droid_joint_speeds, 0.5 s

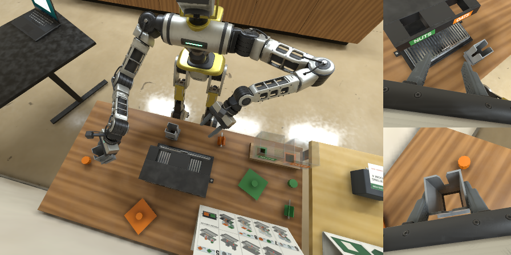R joints 55 22 -40 73 3 -94 69, 636 -305 159, 47 -53 -71, -75 -66 -1, 56. L joints 109 68 -112 132 -108 40 -151, 427 141 231, 50 -50 -70, -70 -71 0, 56. Torso joints 368. Base. Camera 719 152 933, -37 -10 -92, -26 97 -1

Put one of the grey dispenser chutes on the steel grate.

[0.10, -0.10, 0.00, 0.48, 0.19, -0.25, -0.33, 0.60, 0.00, 0.00, 0.00, 0.00, 0.00, 0.00, 0.00, 0.50, 0.000, 0.000, 0.000, 0.000]
